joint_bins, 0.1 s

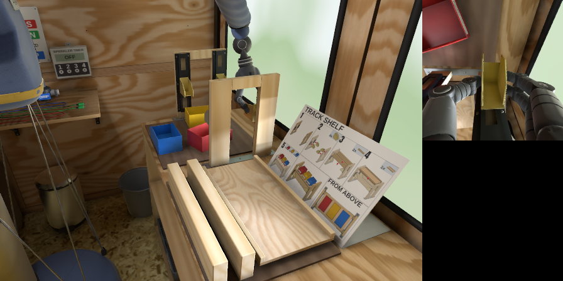R joints 92 15 -116 69 -77 -3 154, 934 -165 190, 9 -28 -96, 98 -14 13, 40, tips 0 -32 176, 15 31 178, -15 31 178. Torso joints 870. Base. Camera 172 -1077 661, 45 75 -48, 86 -51 0

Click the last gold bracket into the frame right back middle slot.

129 129 128 129 128 128 128 42 128 128 128 128 128 128 128 128 128 128 128 128 128
